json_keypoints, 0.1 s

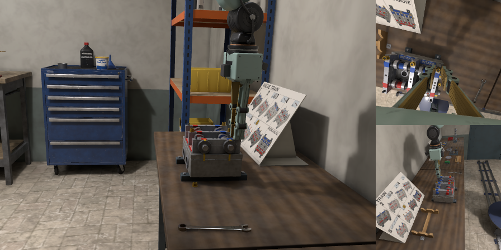R 132 -834 166, 0 0 -100, -100 -10 0, 20. Base. Camera -879 -543 427, 96 -13 -23, -12 -99 3
{"arm": {"points": [132.4, -833.3, 286.1, 152.1, -831.5, 166.0, 112.1, -835.5, 166.2]}, "base": [0.0, 0.0, 0.000]}

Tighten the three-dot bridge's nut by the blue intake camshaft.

{"arm": {"points": [132.4, -833.3, 286.4, 150.2, -824.7, 166.3, 114.2, -842.6, 166.4]}, "base": [0.0, -0.1, 0.000]}
